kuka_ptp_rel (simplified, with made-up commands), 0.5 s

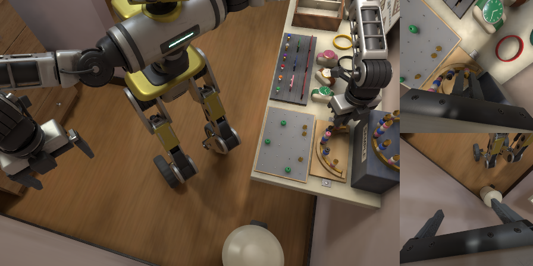R joints 36 115 -8 120 -56 104 -155, 252 -392 272, 0 0 -100, 0 100 0, 110. L joints 104 52 -111 94 -82 79 -162, 476 284 69, 0 0 -100, 35 94 0, 12. Torso joints 354. Base. Camera 627 -238 812, -43 20 -88, 56 82 -9

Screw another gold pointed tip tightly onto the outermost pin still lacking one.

L: PTP_REL {A1 -0.02, A2 -0.03, A3 0.02, A4 -0.05, A5 0.03, A6 0.01, A7 -0.15}
L: GRIP(27.1)
